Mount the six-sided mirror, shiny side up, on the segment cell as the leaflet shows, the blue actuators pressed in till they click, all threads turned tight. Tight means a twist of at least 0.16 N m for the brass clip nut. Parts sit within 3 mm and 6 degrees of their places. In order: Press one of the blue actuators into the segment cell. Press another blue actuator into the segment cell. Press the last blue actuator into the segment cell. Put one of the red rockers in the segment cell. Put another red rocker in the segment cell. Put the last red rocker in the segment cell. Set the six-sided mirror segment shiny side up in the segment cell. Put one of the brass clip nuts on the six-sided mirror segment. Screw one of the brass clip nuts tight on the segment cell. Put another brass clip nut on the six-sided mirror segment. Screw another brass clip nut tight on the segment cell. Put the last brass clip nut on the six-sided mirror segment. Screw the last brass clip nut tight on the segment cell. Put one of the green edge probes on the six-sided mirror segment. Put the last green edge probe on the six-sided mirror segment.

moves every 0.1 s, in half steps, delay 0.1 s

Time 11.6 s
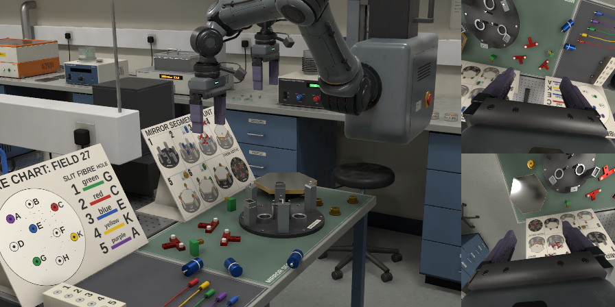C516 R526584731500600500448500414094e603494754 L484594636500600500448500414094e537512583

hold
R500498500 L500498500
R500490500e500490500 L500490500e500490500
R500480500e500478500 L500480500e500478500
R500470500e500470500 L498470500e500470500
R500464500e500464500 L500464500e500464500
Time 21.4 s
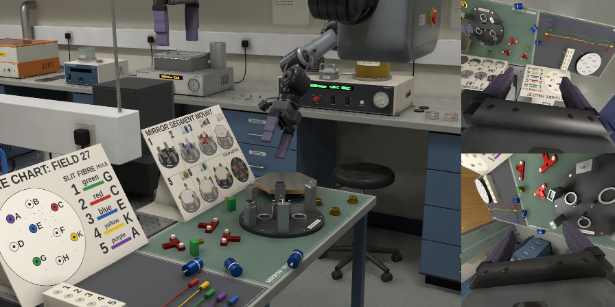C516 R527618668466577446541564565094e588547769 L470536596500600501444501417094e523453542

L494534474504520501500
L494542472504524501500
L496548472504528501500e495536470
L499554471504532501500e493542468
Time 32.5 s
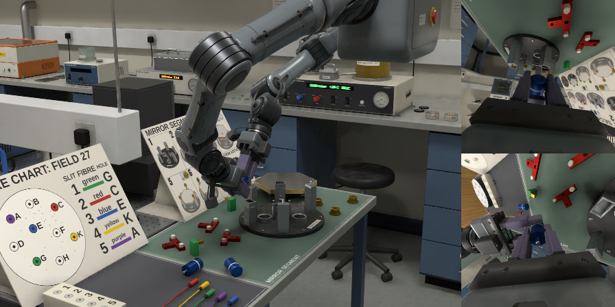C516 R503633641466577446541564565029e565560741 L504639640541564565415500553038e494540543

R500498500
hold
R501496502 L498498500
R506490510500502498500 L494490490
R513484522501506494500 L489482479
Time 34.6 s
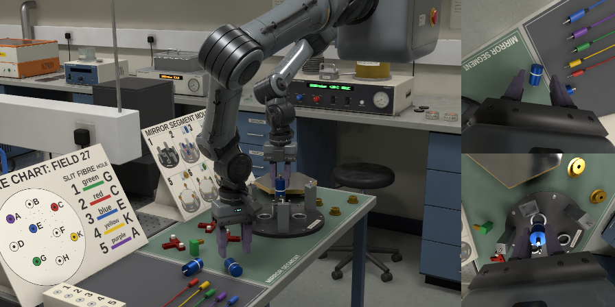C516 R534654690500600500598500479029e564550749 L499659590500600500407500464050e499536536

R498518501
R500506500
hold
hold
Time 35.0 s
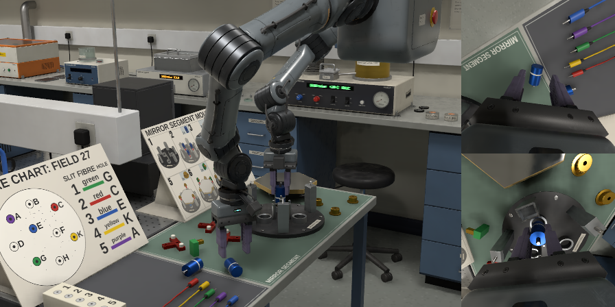C516 R534658690500600500598500479029e565554748 L499659590500600500407500464050e499536536

R500502502
R500508502
R502516500
R502520500
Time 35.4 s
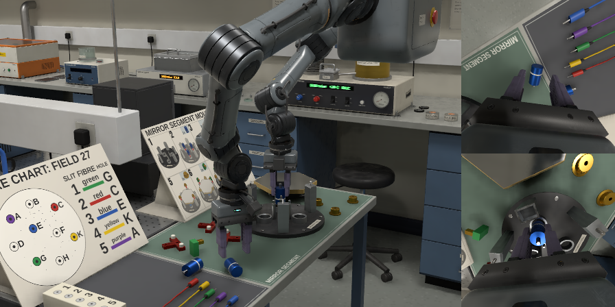C516 R534660690500600500598500479029e565554747 L499659590500600500407500464050e499536536

R500522500
R500522500
R500520498
R500518500
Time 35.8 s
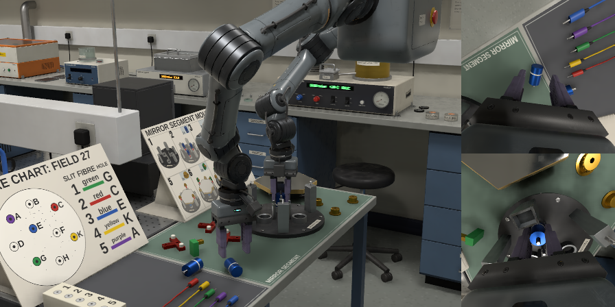C516 R534664690500600500598500479029e566557746 L499659590500600500407500464050e499536536

R500518500
R500522500
L500500498
hold
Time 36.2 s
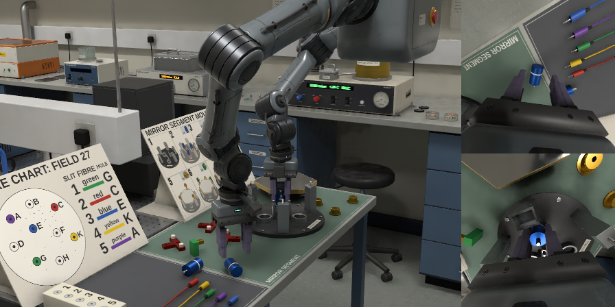C516 R534665690500600500598500479030e566557745 L499660590500600500407500464050e499536536

R502512500
R502504500
R500498500
R500492500
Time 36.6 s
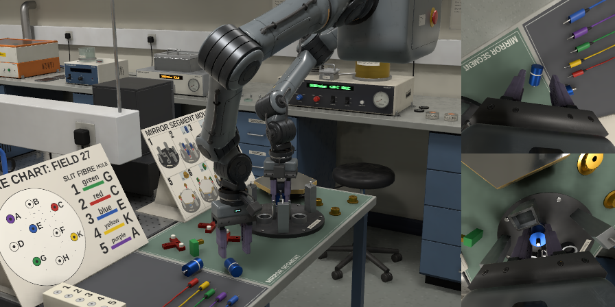C516 R534665690500600500598500479029e566557746 L499660590500600500407500464050e499536536

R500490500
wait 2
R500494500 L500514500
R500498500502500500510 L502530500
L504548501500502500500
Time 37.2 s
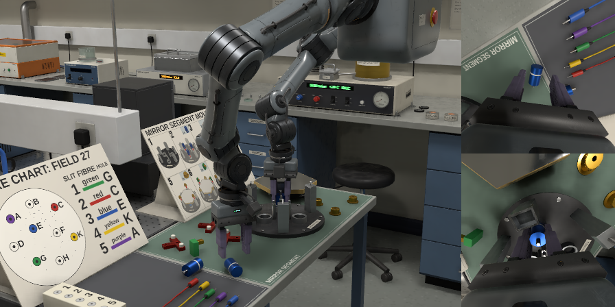C516 R534665690500600500598500479029e566557746 L499660590500600500407500464050e499537536

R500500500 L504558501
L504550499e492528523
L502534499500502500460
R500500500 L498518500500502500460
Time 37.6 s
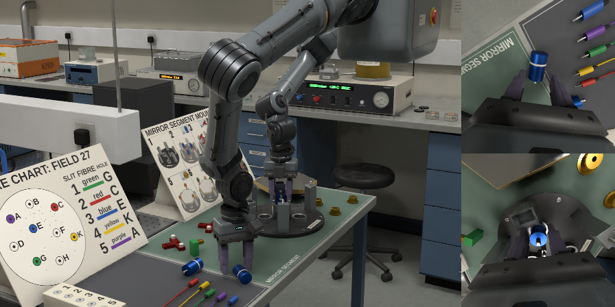C516 R534665690500600500598500479039e566557745 L500670590500600500406500465050e497543541

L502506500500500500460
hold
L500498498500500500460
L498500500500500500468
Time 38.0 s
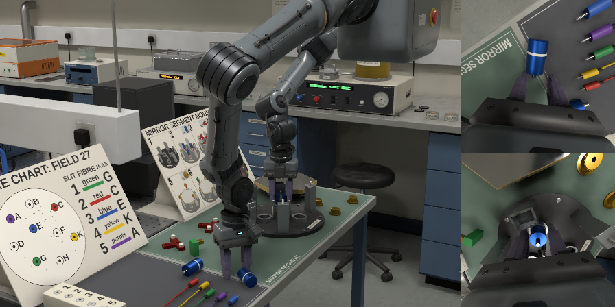C516 R534665690500600501598500479039e566557745 L500674590500600500406500466032e497545542

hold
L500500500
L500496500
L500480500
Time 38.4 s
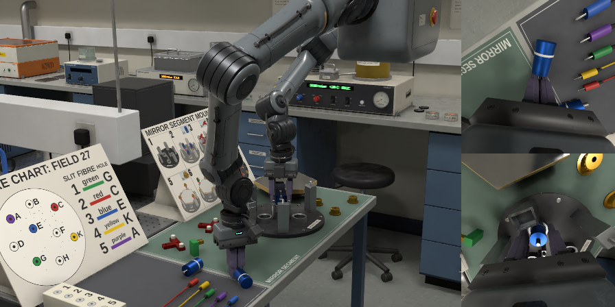C516 R534665690500600501598501479039e566557745 L499674590500600500406500466007e497545542

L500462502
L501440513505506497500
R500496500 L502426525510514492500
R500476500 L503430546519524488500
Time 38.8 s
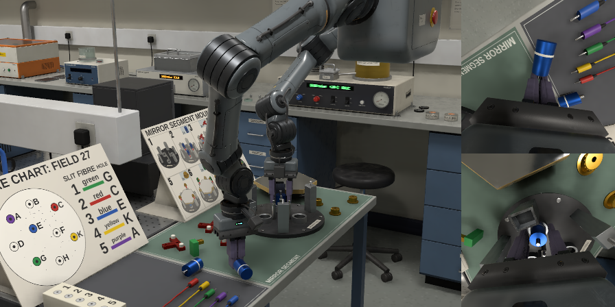C516 R534665690500600501598500479039e566557746 L500666591501600502405501467007e498540538

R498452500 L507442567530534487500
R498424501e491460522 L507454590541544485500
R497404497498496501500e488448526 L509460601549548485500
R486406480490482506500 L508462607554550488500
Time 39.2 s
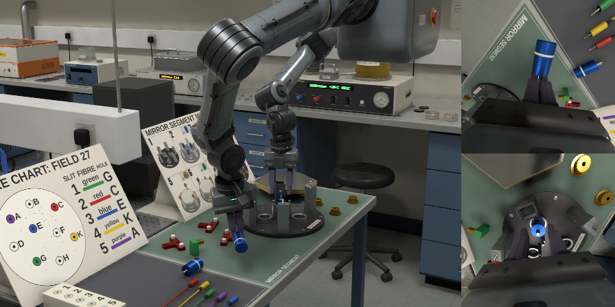C516 R534655690499600500598501479039e565552749 L501652605513597521401515493007e498534536

R476420461485466511509 L508462605557550493500
R463438438479448520500 L508460603560546498500
R450450418475434529500 L507460598560540500500
R446458409475426537500 L506468578549530501500
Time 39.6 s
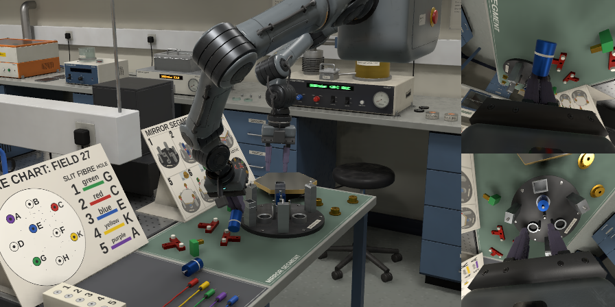C516 R529637682491599488600509503039e564544753 L503644628532580551408514536007e496536539

R443458404475422545500e501492506 L504478552534520504500
R441458404477424554500e500496502 L502490525518510502500
R444460407480430557500e497500497 L500496508
R455466423484444550500
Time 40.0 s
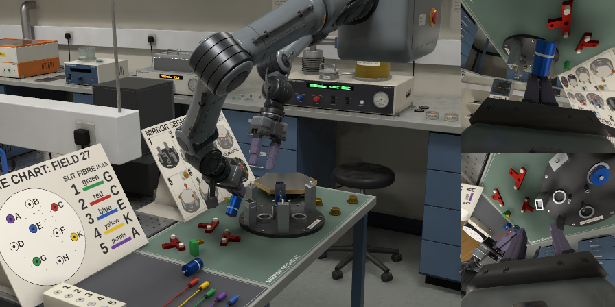C516 R518629664477591465580538546048e563542753 L504639640540565564415500553007e494540543

R465474447489462538500
R482488473495480521500
R494498490
hold
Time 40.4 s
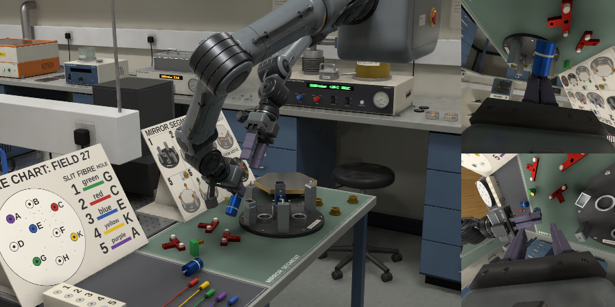C516 R509622649466577446541564565048e562543752 L504639640541564565415500553007e494540543

hold
hold
L500500500
L501506496495500503500e495494503
L503518486488500507500
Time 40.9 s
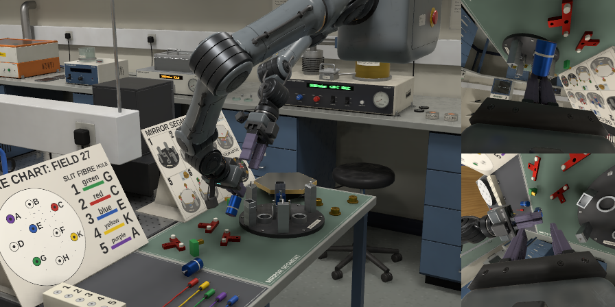C516 R509622649466577446541564565048e562543752 L504639641541564565415500553007e494540543

L508532477478500515500
L512548466466500521500
L514556460459500525500
L511556455457500527500
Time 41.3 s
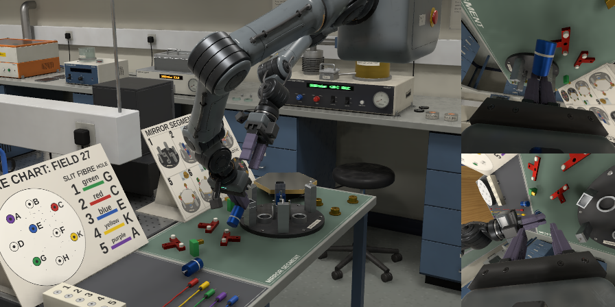C516 R509622649466577446541564565048e562543752 L506647635532581550415500553007e493540544

L511554455459500525500
L513554454459500525500
L513552456459500525500
L512550460461500524500e488536549
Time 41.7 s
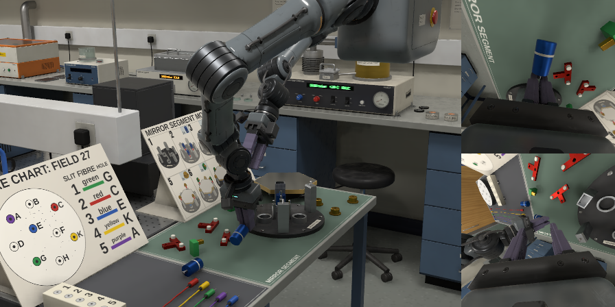C516 R509622649466577446541564565048e562543752 L509659625514596522415500553007e492545549

L508544467469500519500
L504538476478500515500
L504534484486500509500
L502528492493500504500
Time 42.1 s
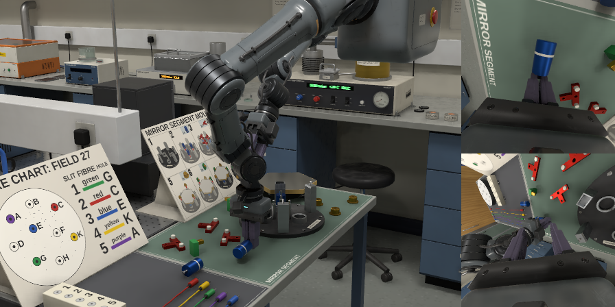C516 R509622649466577446541564565048e562543752 L510668619502600503415500553007e491552558

L500522498
L500516498
L500510500500500500540
L498504501500500500540
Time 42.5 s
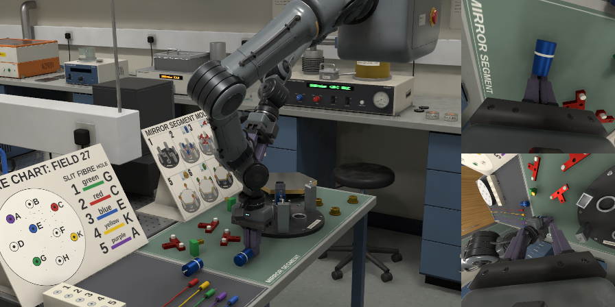C516 R509622649466577446541564565048e562543752 L510673618500600500415500553007e491556560

L498502500500500500540
L500500500500500502540
L500500500500500502540
L500500502500500500535
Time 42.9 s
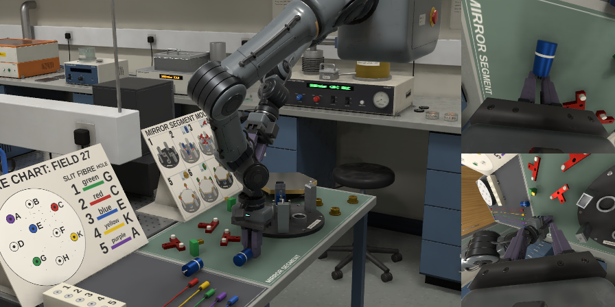C516 R509622649466577446541564565048e562543752 L510674618499600500415500553022e491556561

hold
L500500500
hold
hold
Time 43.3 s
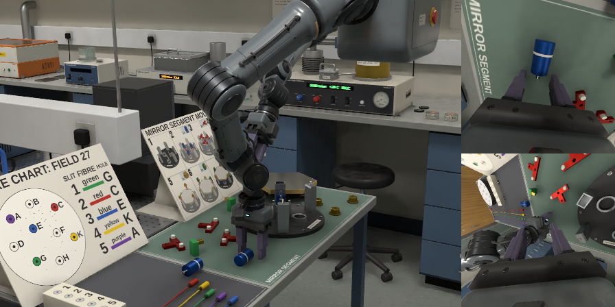C516 R509622649466577446541564565048e562543752 L510674618500600500415500553050e491556561

hold
hold
L496500493
L490500483
L482500471
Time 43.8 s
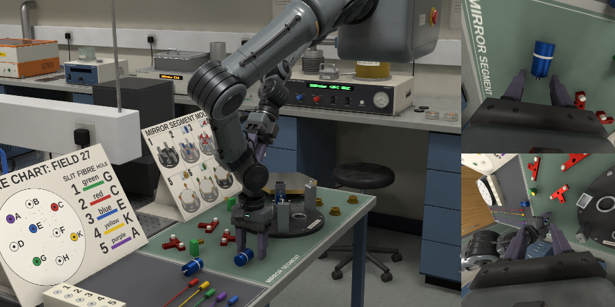C516 R509622649466577446541564565048e562543752 L510674617500600500415500553050e491556560

L476500461
L473500457
L475498457
L481498467
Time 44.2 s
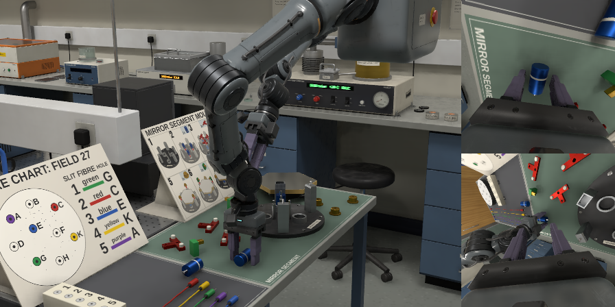C516 R509622649466577446541564565048e562543752 L505674610500600500415500553050e492552555

L487500478500500498460
L494500490500500500460
L499500498500500500460
hold
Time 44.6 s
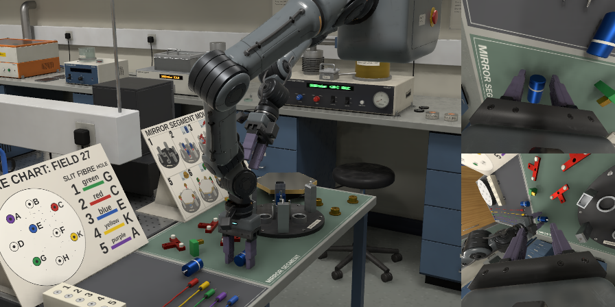C516 R509622649466577446541564565048e562543752 L502673604500600500415500553050e493549551

hold
L498500500500500500460
L500500500500500500470
hold
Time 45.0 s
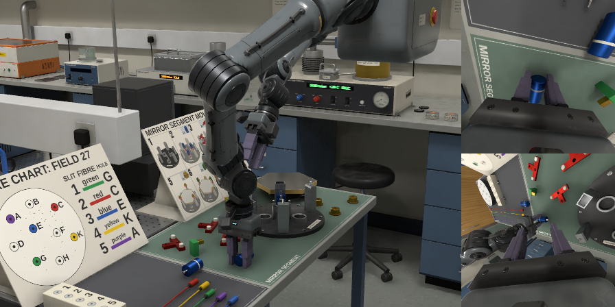C516 R509622649466577446541564565048e562543752 L502674604500600500415500553029e493549551

L500498500
L500482500
L500462502502500500500e495476488
L499438512507500497500
L500424525513500491500
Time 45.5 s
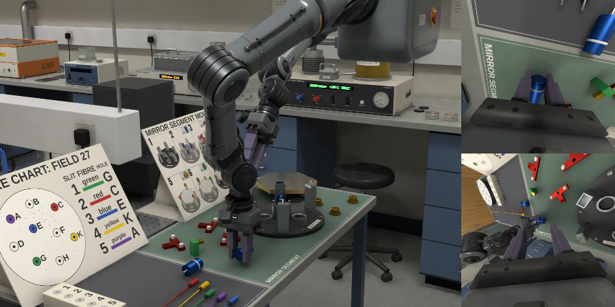C516 R509622649466577446541564565048e562543752 L502669604500600500415500553029e492547550

L502426542525500483500
L504436563537500476500
L505444581546500470500
L504448596555500466500
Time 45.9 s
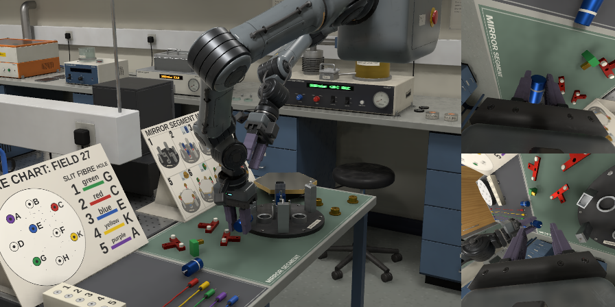C516 R509622649466577446541564565048e562543752 L503653615514597522415500553029e493538543

L503448599558500464500
L503448593558500464500
L501456574546500472500
L501470549531500481500
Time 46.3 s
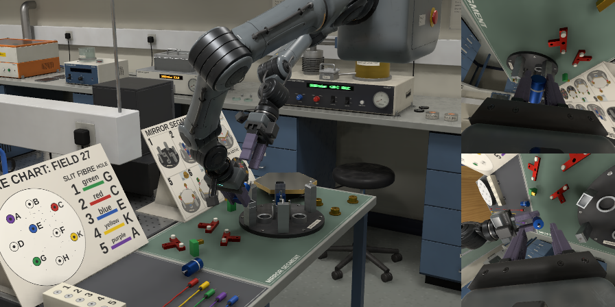C516 R509622649466577446541564565048e562543752 L504641636537573557415500553029e494538542

L500486527517500490500
hold
hold
hold
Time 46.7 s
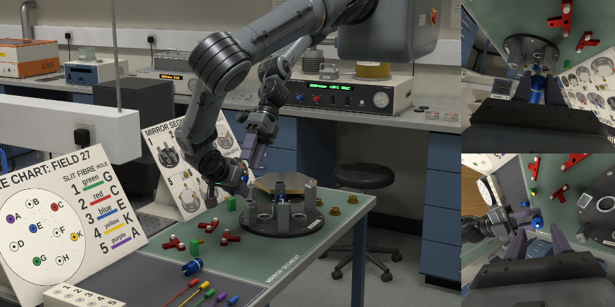C516 R509622649466577446541564565048e562543752 L504639641541564564416500554029e493540543

R494510492
R487522485
R482536473
R479544468 L500498500
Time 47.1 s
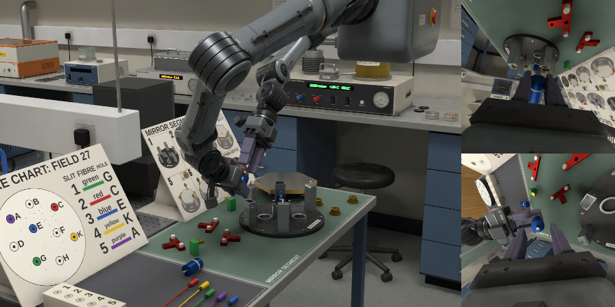C516 R507625647466577446541564565048e561545750 L504639640541565564416500554029e493540543

R482538471
R486526480500500502460
R492514490500500502460
R499504498500500500460
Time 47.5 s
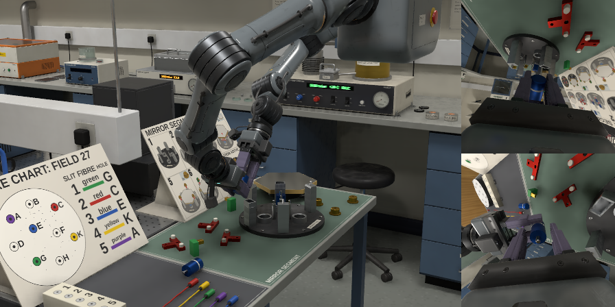C516 R504632641466576445541565565048e559550743 L504639640541565564416500554029e493540543

hold
R500500500500500500460
R500500500500500500470
L500500500500500500515
